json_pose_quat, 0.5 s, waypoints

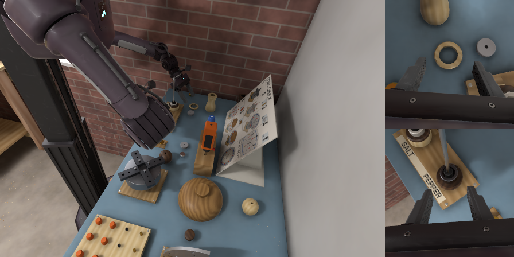R 255 78 94, 47 39 -79, 64 -77 0, 50. L 423 275 51, 50 -36 -79, -58 -82 1, 69. Base. Camera 294 -651 680, 13 73 -67, 99 -11 8
{"right": {"position": [0.255, 0.078, 0.094], "rotation": [0.110, -0.888, -0.324, -0.307], "gripper": 0.050}, "left": {"position": [0.423, 0.275, 0.051], "rotation": [0.102, 0.901, -0.284, 0.311], "gripper": 0.069}, "base": [0.000, 0.000, 0.000]}

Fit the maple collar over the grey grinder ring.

{"right": {"position": [0.255, 0.077, 0.094]}, "left": {"position": [0.448, 0.259, 0.018], "rotation": [0.099, 0.901, -0.285, 0.312], "gripper": 0.063}}
